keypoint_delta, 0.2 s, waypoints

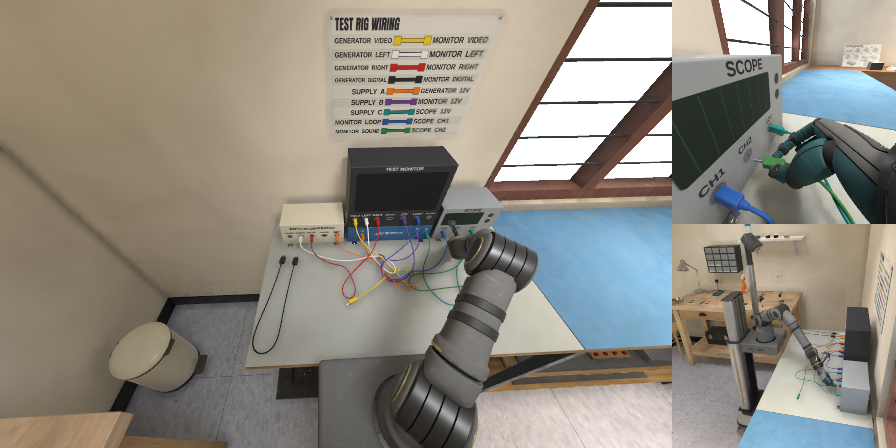R 487 667 584, -2 71 70, 100 0 2, 0, tips 13 30 104, 18 48 105, 6 38 53. Base. Head -3 45. Camera 718, 0 71 71, 100 0 0

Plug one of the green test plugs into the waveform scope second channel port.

R501501501495498501504498501t505507498i497493497m500500500 B500500500 E499500
